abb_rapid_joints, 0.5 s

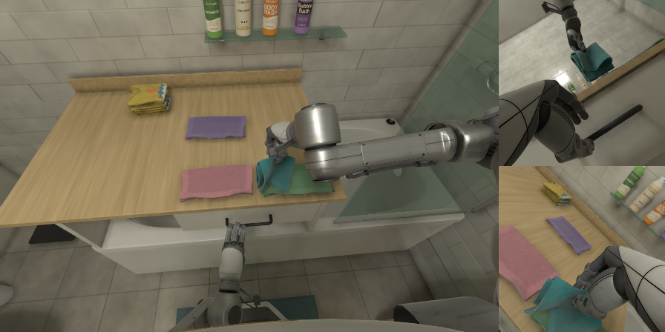R joints 59 57 -78 137 30 -77 83, 533 -117 1023, 0 0 -100, 97 26 0, 5, tips 17 41 134, 25 61 135, 7 63 136, -11 56 132. L joints -8 13 -53 72 -129 -59 141, 415 -1 775, 89 -15 -44, -43 7 -90, 34, tips 15 -26 134, 25 -75 135, 7 -76 135, -11 -76 132. Torso joints 817. Base. Head -5 52. Camera 129 -7 1514, 61 -5 -79, -8 -100 0
T_ROB_R: MoveAbsJ [59.1,57.0,-77.8,136.7,30.0,-77.4,83.3], vmax, fine, tool0;
T_ROB_R: g_MoveTo 4.6;
T_ROB_R: Set_thumb [17.0,41.1,133.6];
T_ROB_R: Set_index [25.1,61.2,135.3];
T_ROB_R: Set_middle [6.8,62.6,136.0];
T_ROB_R: Set_ring [-11.1,56.4,131.7];
T_ROB_L: MoveAbsJ [-7.5,13.0,-52.5,71.7,-129.3,-58.8,140.7], vmax, fine, tool0;
T_ROB_L: g_MoveTo 33.6;
T_ROB_L: Set_thumb [14.5,-25.8,133.9];
T_ROB_L: Set_index [24.9,-75.1,135.1];
T_ROB_L: Set_middle [6.7,-76.1,135.1];
T_ROB_L: Set_ring [-11.3,-75.8,131.6];
Set_torso [816.8];
Set_base [0.0,0.0,0.0];
Set_head [-4.9,52.0];

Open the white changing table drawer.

T_ROB_R: g_MoveTo 0.0;
T_ROB_R: Set_thumb [17.9,54.7,129.1];
T_ROB_R: Set_index [23.5,53.7,132.4];
T_ROB_R: Set_middle [6.2,57.7,133.7];
T_ROB_R: Set_ring [-11.1,56.7,131.1];
T_ROB_L: MoveAbsJ [-3.9,6.7,-49.3,60.5,-132.4,-64.1,144.0], vmax, fine, tool0;
T_ROB_L: g_MoveTo 27.3;
T_ROB_L: Set_thumb [14.7,-32.0,133.0];
T_ROB_L: Set_index [25.0,-71.5,135.3];
T_ROB_L: Set_middle [6.7,-72.9,135.1];
T_ROB_L: Set_ring [-11.3,-73.6,131.5];
Set_base [0.0,-0.1,0.0];
